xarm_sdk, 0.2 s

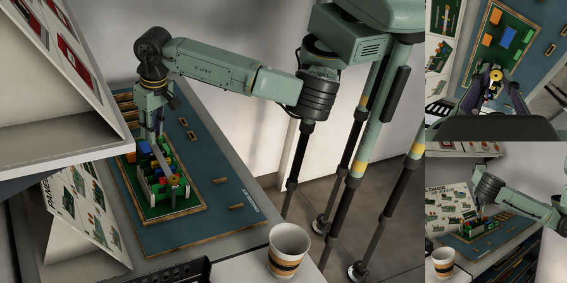R 717 9 151, 0 0 -100, -91 -42 0, 23. Base. Camera 1024 915 932, -36 -68 -64, -91 41 8
arm.set_servo_cartesian([717.2, 9.1, 150.6, -180.0, -0.2, -65.3])
arm.set_gripper_position(165)
base.move(0.0, 0.0, 0.0)

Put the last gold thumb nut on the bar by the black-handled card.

arm.set_servo_cartesian([717.2, 9.1, 143.6, -180.0, -0.2, -65.3])
arm.set_gripper_position(3)
